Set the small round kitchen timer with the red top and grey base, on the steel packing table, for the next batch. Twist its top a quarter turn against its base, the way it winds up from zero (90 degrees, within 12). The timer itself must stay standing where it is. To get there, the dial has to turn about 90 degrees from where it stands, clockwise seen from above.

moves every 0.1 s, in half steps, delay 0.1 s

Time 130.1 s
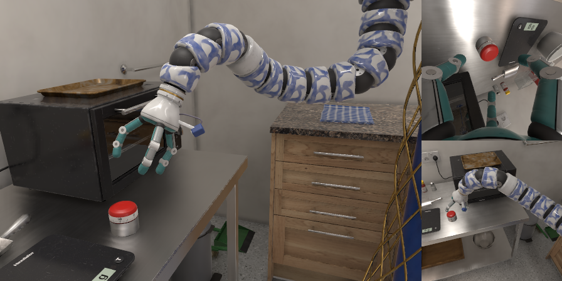C518 R461565415457585470441448438102t500441646i551530646m449529647e535526481

done
